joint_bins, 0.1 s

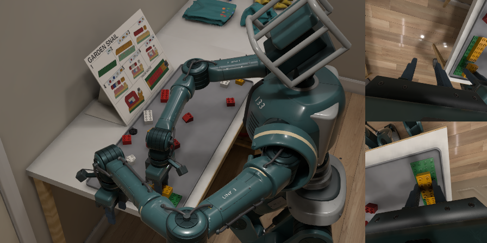R joints 81 -8 -95 77 -98 85 97, 389 129 58, 0 -1 -100, 18 98 -1, 30. L joints 95 61 -97 101 91 -88 30, 461 316 141, 0 1 -100, -18 -98 -1, 46. Torso joints 356. Base. Camera 73 1073 1188, 19 -73 -65, -97 -25 -1

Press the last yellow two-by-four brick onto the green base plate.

128 128 128 128 128 128 128 45 128 128 128 128 128 128 128 106 128 128 128 128
